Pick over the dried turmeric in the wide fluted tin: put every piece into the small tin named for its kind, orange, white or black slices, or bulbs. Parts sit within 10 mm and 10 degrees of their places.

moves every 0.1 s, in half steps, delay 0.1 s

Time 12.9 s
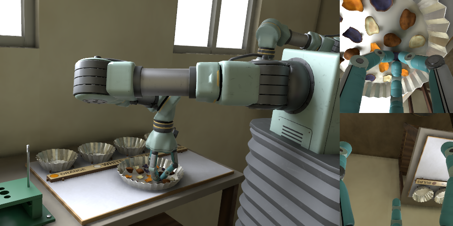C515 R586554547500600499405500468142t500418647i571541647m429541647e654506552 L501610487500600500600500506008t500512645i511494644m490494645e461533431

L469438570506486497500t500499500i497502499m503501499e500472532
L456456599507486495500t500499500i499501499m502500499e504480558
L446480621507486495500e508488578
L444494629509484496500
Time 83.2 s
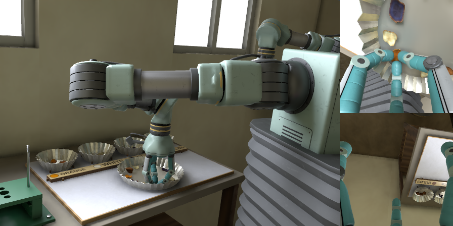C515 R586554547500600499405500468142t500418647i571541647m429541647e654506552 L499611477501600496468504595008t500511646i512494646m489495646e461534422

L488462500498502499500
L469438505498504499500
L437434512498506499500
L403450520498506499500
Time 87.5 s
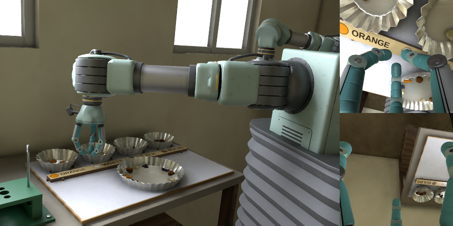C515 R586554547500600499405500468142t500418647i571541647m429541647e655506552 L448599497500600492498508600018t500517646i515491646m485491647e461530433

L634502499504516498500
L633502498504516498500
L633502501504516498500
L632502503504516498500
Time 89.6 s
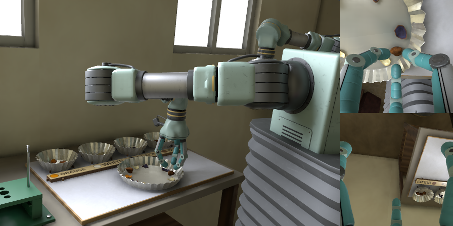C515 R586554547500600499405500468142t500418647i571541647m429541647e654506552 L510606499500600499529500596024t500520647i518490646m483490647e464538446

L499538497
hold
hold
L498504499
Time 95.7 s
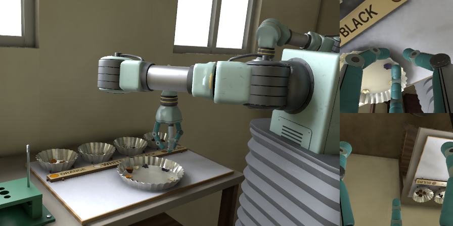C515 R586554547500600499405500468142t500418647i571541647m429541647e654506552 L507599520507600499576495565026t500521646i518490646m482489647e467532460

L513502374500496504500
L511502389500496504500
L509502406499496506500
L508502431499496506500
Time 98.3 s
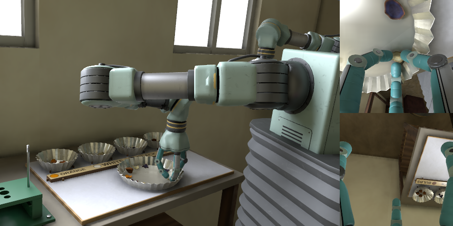C515 R586554547500600499405500468142t500418647i571541647m429541647e654506552 L511611490500600500573500569016t500517646i514492645m487492645e462538440

Li503498502
Lt500503501m495498502
hold
Lm496499501
Lt500496500i496502500m503502500
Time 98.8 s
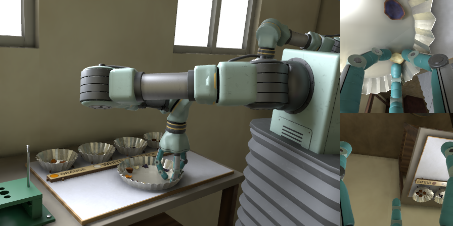C515 R586554547500600499405500468142t500418647i571541647m429541647e654506552 L511612490500600500573500569020t500519646i516491646m484491646e462538440

hold
Lt500495500m504502500
Lt500499500i499501500m501501500
Lt500497498i495503497m505503497
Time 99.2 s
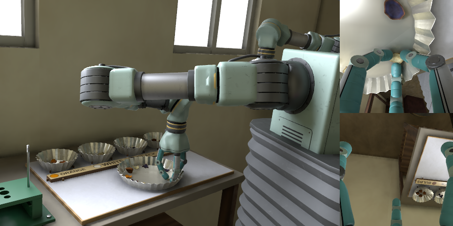C515 R586554547500600499405500468142t500418647i571541647m429541647e654506552 L511611490500600500573500569015t500515647i513492647m486492647e462538440

Lt500496497i494504496m507504496
L498498499t500495497i493504496m508504496
L498484499i494503498
L491464504500494500500t500497499m505503498
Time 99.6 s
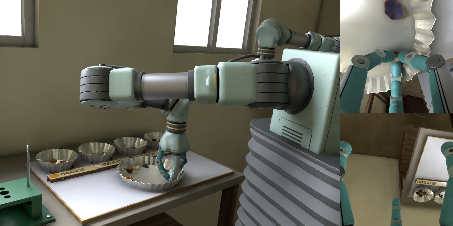C515 R586554547500600499405500468142t500418647i571541647m429541647e654506552 L511611490500600500573500569008t500513645i510494644m489494645e462538440

L476438509502480504500
L449434524504468505500
L419446541506462506500t500499500i498501499m502501499
L393470553504460505500
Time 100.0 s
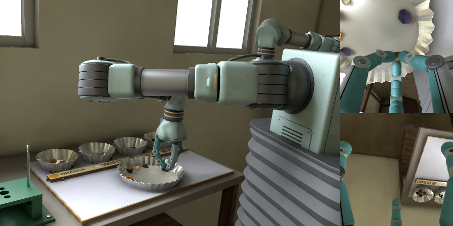C515 R586554547500600499405500468142t500418647i571541647m429541647e654506552 L506602492498600501564500577008t500513645i510495645m490494645e462534438

L379488562504460505500
L373498563507460504500
L373500563507460504500
L373502563509460505500t500498499i497501498m503502499
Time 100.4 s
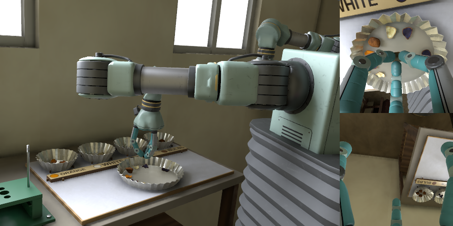C515 R586554547500600499405500468142t500418647i571541647m429541647e654506552 L483599504495600504542499591008t500513645i510495645m490494645e461532436

L373502563508460507500t500497499i497502498
L373502563508460507500i496502498m504502498
L373502563509460505500
L375506564509462505500e511502557
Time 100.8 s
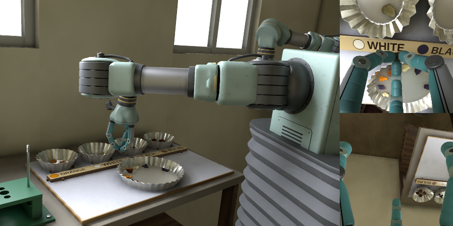C515 R586554547500600499405500468142t500418647i571541647m429541647e654506552 L462599515491599506520496598007t500513645i509495645m490494645e462532441

L379516562510462503500
L395532553509460505500
L421552540511460504500
L452562523509466505500
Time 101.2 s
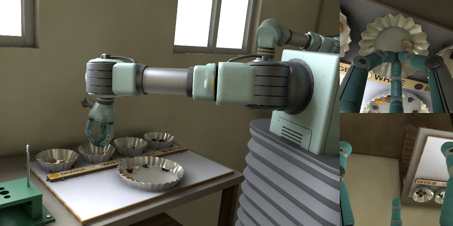C515 R586554547500600499405500468142t500418647i571541647m429541647e654506552 L445602524489599508500492600007t500513646i509495645m490494645e464533449

L476558509
L492540502503492502500
Lt500499499i498501499m502501499
hold
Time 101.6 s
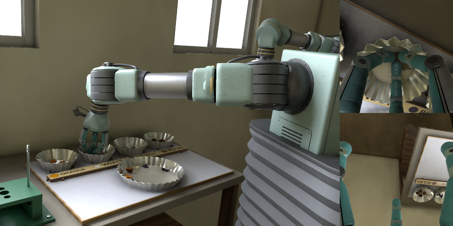C515 R586554547500600499405500468142t500418647i571541647m429541647e654506552 L440610527486599509488489599007t500513646i509495645m490494645e465538453

hold
hold
L500502496t500499500i499500499m501501499
L501500494t500502500i502498500m498499500
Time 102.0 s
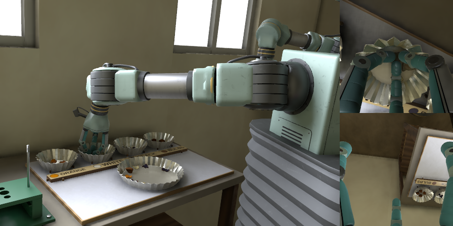C515 R586554547500600499405500468142t500418647i571541647m429541647e654506552 L440611527486598510488488599007t500513645i510495645m490494645e465539453

L503490495t500504501i505497501m495497501
L503476495t500505501i506496502m494497502
L512454486498506499500
L525442473495512497500
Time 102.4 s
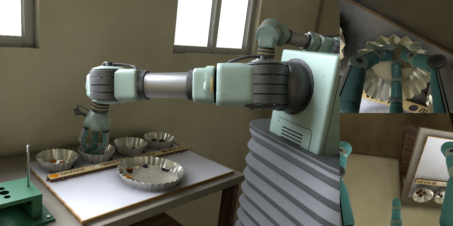C515 R586554547500600499405500468142t500418647i571541647m429541647e654506552 L441608526486598510488488599017t500517646i514492646m485492646e465538452

L548446449493516496500m499499500
L568462426491516495500
L584482410491516495500
L591494403491518495500
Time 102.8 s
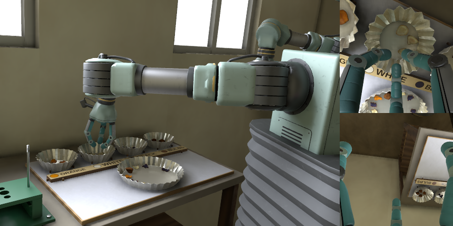C515 R586554547500600499405500468142t500418647i571541647m429541647e654506552 L451599516489599507498493600020t500518646i515491647m484491646e462532441

L594500402491518495500
L594502402492518493500
L596502403491518492500
L593502404491518492500
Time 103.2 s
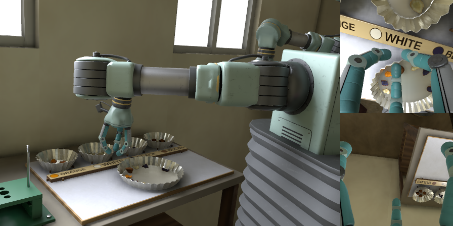C515 R586554547500600499405500468142t500418647i571541647m429541647e654506552 L465599502491600504507497600020t500518646i515491647m484491646e461531431

L592504405492518493500
L588504408492516493500
L578504418492518493500
L565502431492518493500
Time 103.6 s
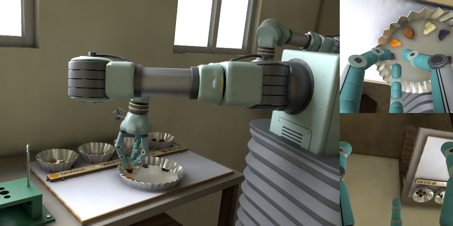C515 R586554547500600499405500468142t500418647i571541647m429541647e654506552 L481599486495600500517501599020t500518646i515491647m484491646e461530420

L548502449492518493500
L532502465493516492500
L516502480
L506502490498506496500
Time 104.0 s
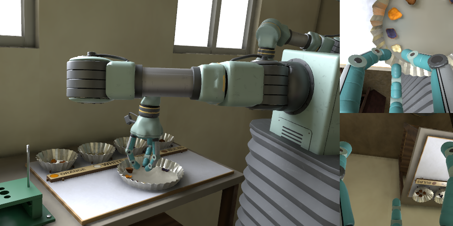C515 R586554547500600499405500468142t500418647i571541647m429541647e654506552 L489599478498600497527504596020t500518646i515491647m484491646e462530416

hold
hold
hold
L499524497t500501500i501500500m499500500
L500544496
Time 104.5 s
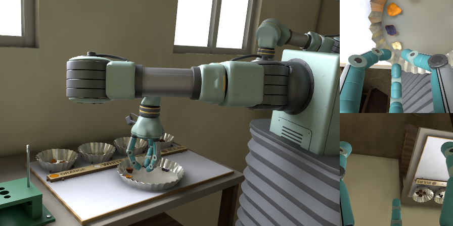C515 R586554547500600499405500468142t500418647i571541647m429541647e654506552 L490599477499600496529504596020t500518646i515491647m484491646e462530416

L500562496
L500564496
L499554497
L499538497
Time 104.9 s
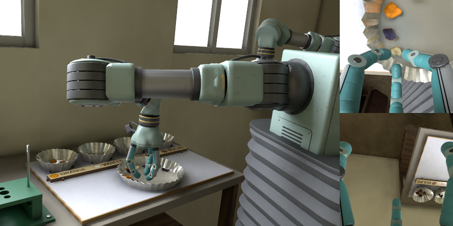C515 R586554547500600499405500468142t500418647i571541647m429541647e654506552 L490607477499600496529504596022t500519646i516491647m483491646e462532417

L499520497
L499510497
hold
hold
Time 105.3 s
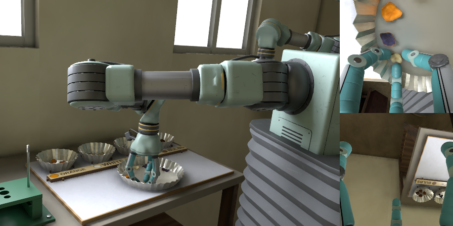C515 R586554547500600499405500468142t500418647i571541647m429541647e654506552 L490611477499600496529504596021t500519646i516491647m483491646e462533418

Lt500496500i496502500m504501500
hold
Li496502500m504502500
Lt500496500m502501500
Lt500499500i498501499
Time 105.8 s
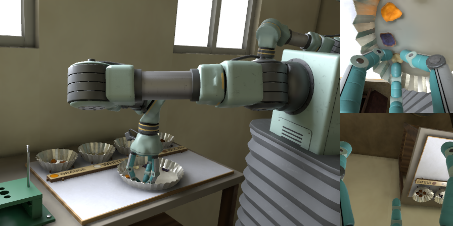C515 R586554547500600499405500468142t500418647i571541647m429541647e654506552 L490611477499600496529504596016t500515646i514492647m486492647e462533418

Lt500497498i494503497m505503497
Lt500497498i492504496m507504496
Lt500496498m507504496
L499498497t500497499i494503497
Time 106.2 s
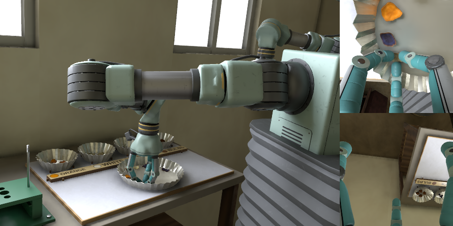C515 R586554547500600499405500468142t500418647i571541647m429541647e654506552 L490611477499600496529504596009t500513645i511494645m488494645e462533418

L499486497
L494466503498496499500
L486444513498488499500e497480512
L466438531496482500500
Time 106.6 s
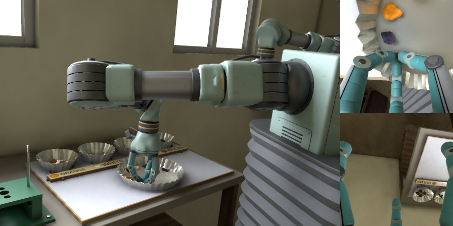C515 R586554547500600499405500468142t500418647i571541647m429541647e654506552 L490608478499600495528505596007t500512645i509495645m489494645e462532417

L441448554494478499500
L418468573494478499500
L407484585494478499500
L402494589493478500500
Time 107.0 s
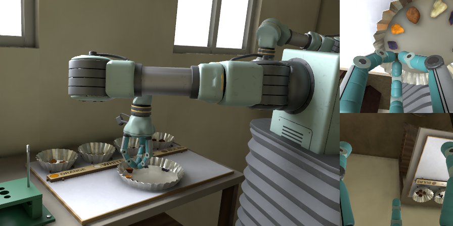C515 R586554547500600499405500468142t500418647i571541647m429541647e654506552 L482600485500600493517507598007t500512645i509495645m489494645e461530422

L402500589495478501500
L402502589495476501500
L402504589495476501500
L403510587494476503500
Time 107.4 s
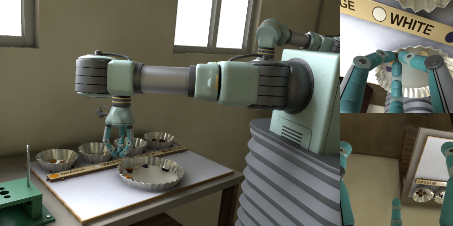C515 R586554547500600499405500468142t500418647i571541647m429541647e654506552 L463599502502599488502512599007t500512645i509495645m489494645e462531441

L407520585494478503500
L422536570494478503500
L444554549494478503500
L467560525495482504500
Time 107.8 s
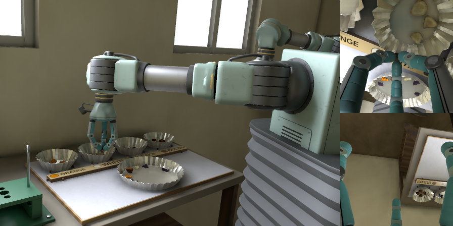C515 R586554547500600499405500468142t500418647i571541647m429541647e654506552 L450601515504599485491515598007t500512645i509495645m489494645e465532456

L485554510
L495536501
hold
L499508497m505502498
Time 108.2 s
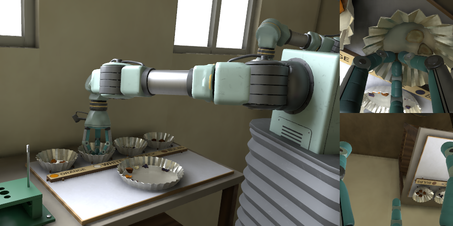C515 R586554547500600499405500468142t500418647i571541647m429541647e654506552 L446610518504598483483518597006t500512645i509495645m490495645e469537464

Lt500499500
Lt500499500
hold
Lt500500502i501499503m499499503
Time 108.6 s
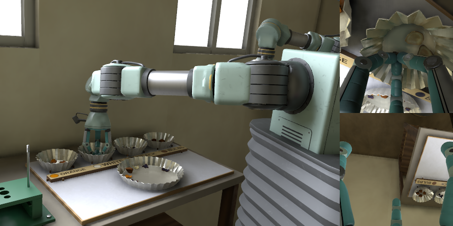C515 R586554547500600499405500468142t500418647i571541647m429541647e654506552 L446611518503598483483517597001t500510644i506496643m493496643e469537464

Lt500508502i509495503m492495503
L498502499t500509502
L498500499t500511502i507496501
L500490500t500504501
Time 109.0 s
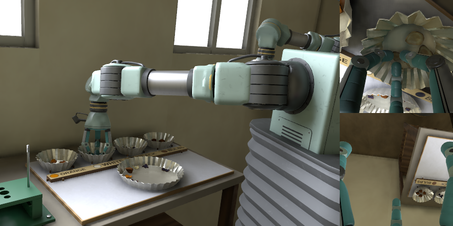C515 R586554547500600499405500468142t500418647i571541647m429541647e654506552 L446611519503598483483517597016t500517646i513492646m486492646e469537464

L503476499t500501500
L517456491504506500500t500498500
L538440483510516499500
L568446470512522500500t500499500
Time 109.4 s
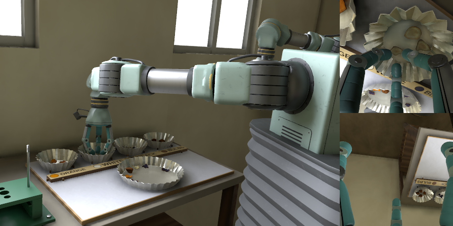C515 R586554547500600499405500468142t500418647i571541647m429541647e654506552 L448604518502599485486515598019t500518647i515491647m485491646e467534460

L596462461514524499500
L617482454513526501500
L625494452513526501500
L617500454513526501500
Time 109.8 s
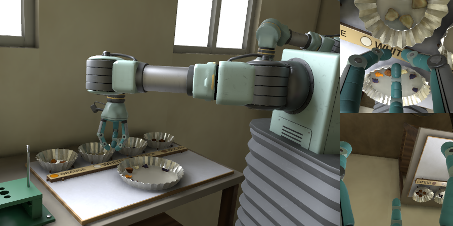C515 R586554547500600499405500468142t500418647i571541647m429541647e654506552 L463599513500600492499508600019t500518647i515491647m485491646e463532449

L602502460513526501500
L576502468513526501500
L554502478512526503500
L531502486511520502500
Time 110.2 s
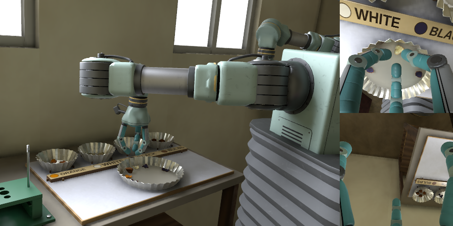C515 R586554547500600499405500468142t500418647i571541647m429541647e654506552 L480599507497600501516500599019t500518647i515491647m485491646e462532439

hold
hold
L499502497500500500500
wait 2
L498522499t500502500i501499500m499499500
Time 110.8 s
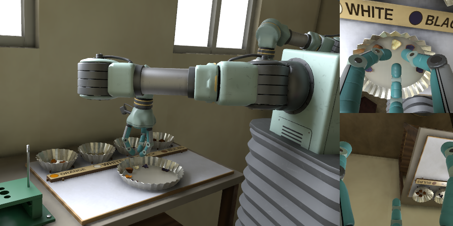C515 R586554547500600499405500468142t500418647i571541647m429541647e654506552 L482599506497600503520497598019t500518647i515491647m485491646e462532437

L498544499
L498562496t500501500
L498566496
L499552497
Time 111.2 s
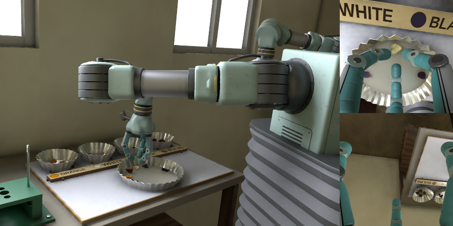C515 R586554547500600499405500468142t500418647i571541647m429541647e654506552 L482606506497600503520498598022t500519647i516490647m484490646e462535438

L499536497
L499520497
L499510497
hold
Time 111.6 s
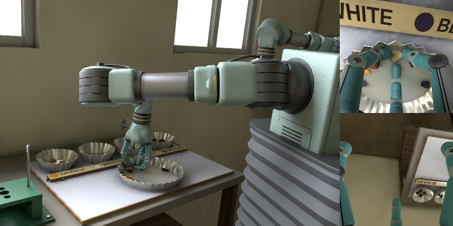C515 R586554547500600499405500468142t500418647i571541647m429541647e654506552 L482611506497600503520498598022t500519647i516490647m484490646e462537438

hold
Lt500495500i496503500m503502501
hold
Lt500494500i496503500m503503500
Lt500500499i500500499m504503500
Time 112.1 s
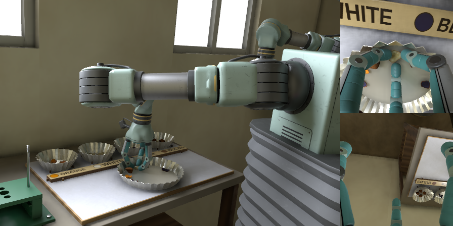C515 R586554547500600499405500468142t500418647i571541647m429541647e654506552 L482611506497600503520498598017t500516647i514492647m486491647e462537438

Li501500500m505503500
Lt500498499i498501499m501500499
Lt500494498i493504497m504502497
Lt500492498i491505496m505503496
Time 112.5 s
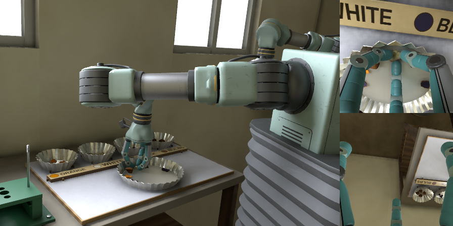C515 R586554547500600499405500468142t500418647i571541647m429541647e654506552 L482611506497600503520498598013t500515646i514492647m489494647e462537438

L499496497
L499486497m505503497
L490464501497504501500
L475440507494510503500i494503497
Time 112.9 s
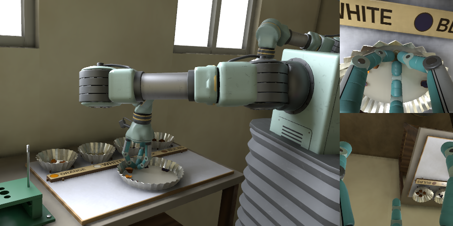C515 R586554547500600499405500468142t500418647i571541647m429541647e654506552 L482611506497600503520498598007t500510645i511494645m490495645e462537438

L446434517491516504500
L412448528490520506500
L384470537488520505500
L369488542488522505500
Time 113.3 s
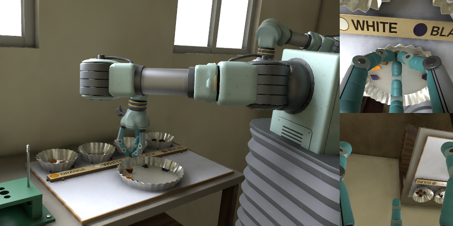C515 R586554547500600499405500468142t500418647i571541647m429541647e654506552 L475601509495600499528502596006t500510646i511495645m490495645e462532441

L367502546488522505500
L369516542489522507500
L388532537489522507500m505502498
L418552526489522507500
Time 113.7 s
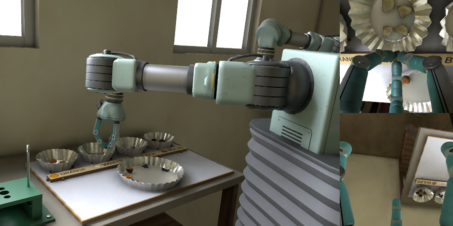C515 R586554547500600499405500468142t500418647i571541647m429541647e654506552 L453600516492599493539510592006t500510646i511495645m490495645e464531450

L450560515490518506500
L476558505
L490540501
hold
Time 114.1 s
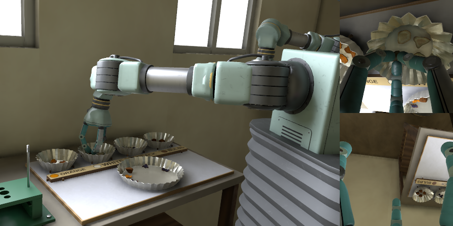C515 R586554547500600499405500468142t500418647i571541647m429541647e654506552 L442608520489599488548516586006t500510646i511495645m490495645e467534460

hold
hold
hold
hold
L501502498t500498499i495502498m504501498
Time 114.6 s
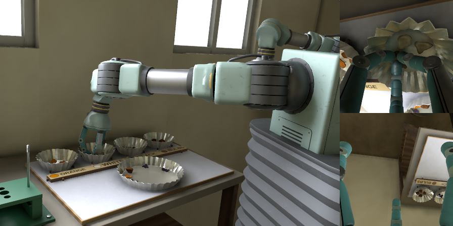C515 R586554547500600499405500468142t500418647i571541647m429541647e654506552 L441611520488598488548517586006t500510646i511495645m490495645e468536461

L501500498t500502500i499500500m500499500
L501490498t500506501i503497501m496497501
L502476497t500507501i504497501m495497501
L510456487501504498500t500505501
